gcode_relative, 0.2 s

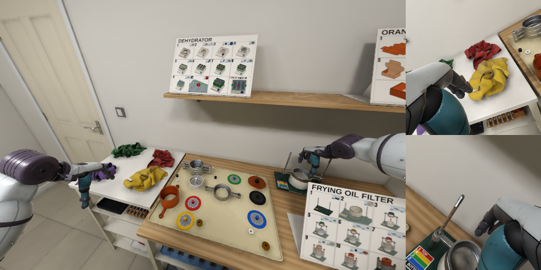R 843 -389 174, 4 2 -100, 99 14 5, 62, tips 21 2 153, 21 113 155, 8 55 93. L 418 552 210, 0 0 -100, -98 -18 0, 119, tips 21 14 152, 30 -130 154, 6 -130 154. Base. Camera 136 23 683, 86 22 -47, 25 -97 0

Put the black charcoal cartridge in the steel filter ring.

T1 G91 G1 X-23.6 Y17.8 Z16.1 A-0.1 B0.2 C-7.8 S49.6
T1 M100 (thumb) 0.1 6.9 -1.1
T1 M100 (index) 0.5 -5.1 -0.5
